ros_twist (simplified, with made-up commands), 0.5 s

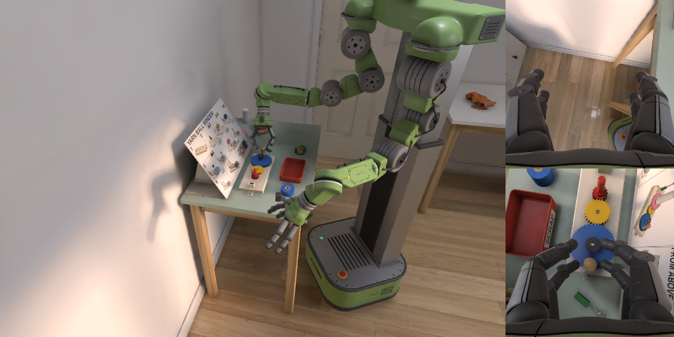R 456 -247 92, 18 50 -85, 94 -35 0, 32, tips 19 -24 147, 18 23 147, -18 24 147, -18 -24 147. L 577 288 124, 56 -21 -80, -34 -94 0, 126, tips 18 74 147, 18 -74 147, -18 -74 147, -18 74 147. Base. Camera 811 953 902, -20 -78 -60, -96 27 -3

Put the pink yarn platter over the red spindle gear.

right_twist: {linear: {x: 0.000, y: 0.000, z: 0.026}, angular: {x: 0.00, y: 0.00, z: 0.00}}
right_gripper: {position: 0.033}
right_thumb: {thumb_x: 0.000, thumb_y: 0.000, thumb_z: 0.000}
right_index: {index_x: 0.000, index_y: 0.000, index_z: 0.000}
right_middle: {middle_x: 0.000, middle_y: 0.000, middle_z: 0.000}
right_ring: {ring_x: 0.000, ring_y: 0.000, ring_z: 0.000}
left_twist: {linear: {x: 0.000, y: 0.000, z: 0.000}, angular: {x: 0.00, y: 0.00, z: 0.00}}
left_gripper: {position: 0.126}
left_thumb: {thumb_x: 0.000, thumb_y: 0.000, thumb_z: 0.000}
left_index: {index_x: 0.000, index_y: 0.000, index_z: 0.000}
left_middle: {middle_x: 0.000, middle_y: 0.000, middle_z: 0.000}
left_ring: {ring_x: 0.000, ring_y: 0.000, ring_z: 0.000}
cmd_vel: {linear: {x: 0.000, y: 0.000}, angular: {z: 0.000}}
